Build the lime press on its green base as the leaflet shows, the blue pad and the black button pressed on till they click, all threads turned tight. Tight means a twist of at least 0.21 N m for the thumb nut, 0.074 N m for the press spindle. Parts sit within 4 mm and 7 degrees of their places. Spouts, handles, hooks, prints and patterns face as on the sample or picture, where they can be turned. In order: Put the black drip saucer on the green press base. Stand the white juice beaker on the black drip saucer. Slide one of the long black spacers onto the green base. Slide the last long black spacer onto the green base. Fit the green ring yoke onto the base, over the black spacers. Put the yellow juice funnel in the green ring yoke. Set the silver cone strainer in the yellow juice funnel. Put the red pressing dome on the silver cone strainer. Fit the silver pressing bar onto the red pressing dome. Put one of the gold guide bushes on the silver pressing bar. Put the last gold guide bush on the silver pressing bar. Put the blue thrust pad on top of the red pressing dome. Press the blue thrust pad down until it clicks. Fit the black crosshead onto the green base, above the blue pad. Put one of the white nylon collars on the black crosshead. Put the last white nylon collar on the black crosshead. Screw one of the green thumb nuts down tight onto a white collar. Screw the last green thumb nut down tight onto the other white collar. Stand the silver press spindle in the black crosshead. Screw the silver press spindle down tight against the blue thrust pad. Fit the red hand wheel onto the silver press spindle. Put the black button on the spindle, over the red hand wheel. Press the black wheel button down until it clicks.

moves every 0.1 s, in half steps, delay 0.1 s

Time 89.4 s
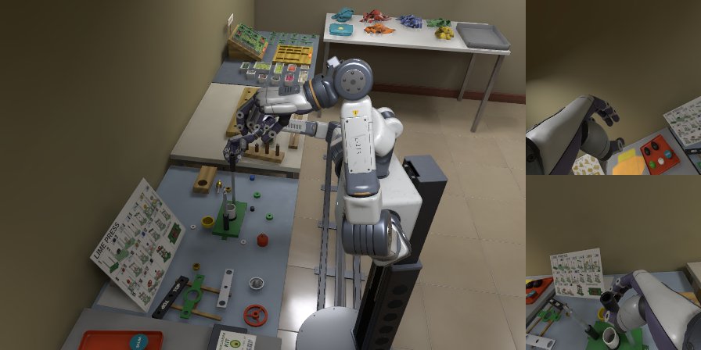C538 R475762610481560423403498522018t516530624i524562625m507564625r490543555l478542551e589748643 L501615432458591503590542494030t515476624i524431625m506431625r490460566l479461560e560658404

R500496500t500526490i497487495m499487495
R500486500e500488504
R498486500
hold
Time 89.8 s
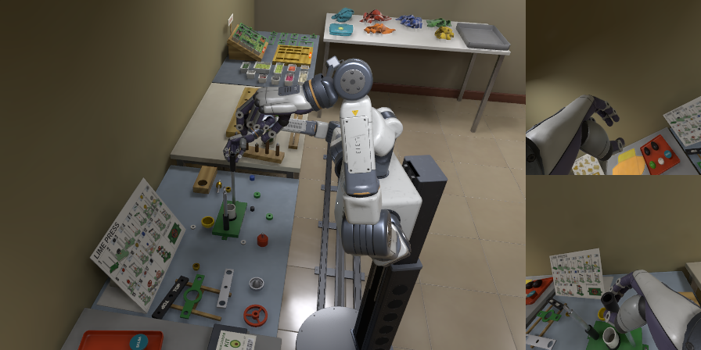C538 R475761610481561423403499523018t514530624i523562625m506564625r490543555l478542551e589748644 L501616433458591503590542494030t515476624i524431625m506431625r490460566l479461560e560658404

hold
hold
R500504500502500496500
R500508498503500494500
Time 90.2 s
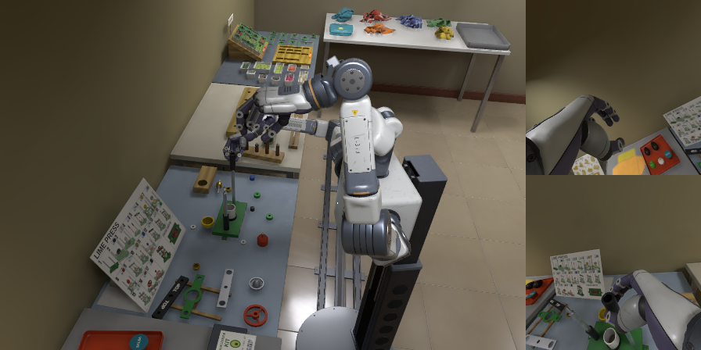C538 R475760610481561423403499523018t514530624i523562625m506564625r490543555l478542551e589747644 L501615433458591503590542494030t515476624i524431625m506431625r490460566l479461560e560658404

R500514498502500496500
R500516500
R500510500
R500510500
